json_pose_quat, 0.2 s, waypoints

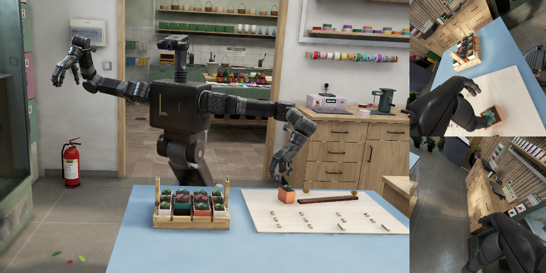R 324 -437 410, 0 0 -100, 100 0 0, 96, tips 15 -12 123, 21 106 124, 4 106 125, -13 107 122, -28 104 102. L 188 623 127, -10 7 -99, -80 59 12, 53, tips 15 -13 124, 24 -81 126, 6 -81 125, -10 -40 66, -21 -39 59. Base. Camera 1631 989 657, -86 -44 -26, -46 88 5
{"right": {"position": [0.324, -0.437, 0.410], "rotation": [0.001, 0.708, 0.706, 0.001], "gripper": 0.096, "thumb": [0.015, -0.012, 0.123], "index": [0.021, 0.106, 0.124], "middle": [0.004, 0.106, 0.125], "ring": [-0.013, 0.107, 0.122], "little": [-0.028, 0.104, 0.102]}, "left": {"position": [0.188, 0.623, 0.127], "rotation": [0.027, 0.449, -0.892, -0.053], "gripper": 0.053, "thumb": [0.015, -0.013, 0.124], "index": [0.024, -0.081, 0.126], "middle": [0.006, -0.081, 0.125], "ring": [-0.010, -0.040, 0.066], "little": [-0.021, -0.039, 0.059]}, "base": [0.000, 0.000, 0.000]}

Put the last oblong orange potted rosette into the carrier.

{"left": {"position": [0.173, 0.647, 0.110], "rotation": [0.027, 0.433, -0.899, -0.057], "index": [0.024, -0.080, 0.126], "little": [-0.021, -0.039, 0.060]}}
